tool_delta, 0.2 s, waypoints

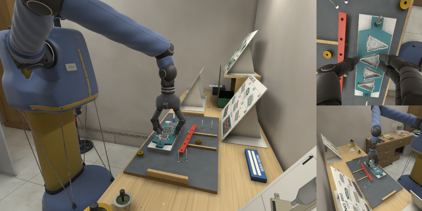R 41 365 753, 1 100 -1, -97 1 26, 56, tips 0 -40 177, 15 39 178, -15 38 178. Base. Camera 428, 0 31 95, 100 2 0

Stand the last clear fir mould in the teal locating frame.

R500500500500500500503t500500500i500502500m500502500 B500500500
